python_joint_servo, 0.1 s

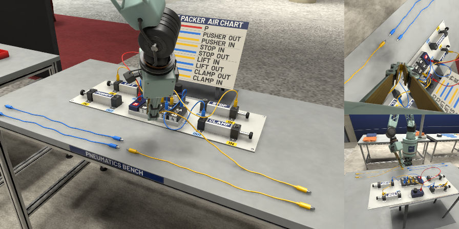R joints 33 46 99 51 35 -23, 838 -349 118, 39 27 -88, 70 53 48, 12. Torso joints 167. Camera 128 -725 567, 80 34 -49, 41 -91 3
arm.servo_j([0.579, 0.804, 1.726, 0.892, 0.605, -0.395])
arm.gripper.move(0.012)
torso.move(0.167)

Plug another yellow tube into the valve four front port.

arm.servo_j([0.567, 0.773, 1.802, 1.067, 0.490, -0.678])
arm.gripper.move(0.000)
